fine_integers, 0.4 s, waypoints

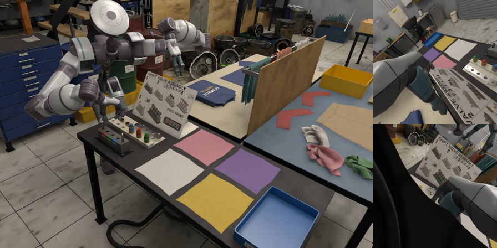R 698 -215 149, 0 5 -100, -28 96 4, 50, tips 21 23 153, 30 93 155, 6 93 154. L 637 192 344, 0 0 -100, -100 0 0, 119, tips 22 14 152, 30 -130 154, 6 -130 154. Base. Camera 1962 -606 941, -69 48 -53, 54 84 5
69777,-21463,14865,-4491,30998,720,4982,2121,2278,15329,2996,9302,15477,576,9298,15431,63669,19222,34354,-22209,22209,21,11900,2150,1366,15190,2992,-12960,15360,583,-13011,15448,0,0,0

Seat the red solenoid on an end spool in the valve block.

74415,-10580,13312,-4532,31031,-8,5079,2144,2356,15313,2998,9298,15480,573,9294,15436,63686,19252,34358,-22207,22219,-2,11900,2150,1365,15190,2991,-12960,15360,582,-13011,15448,0,5,0
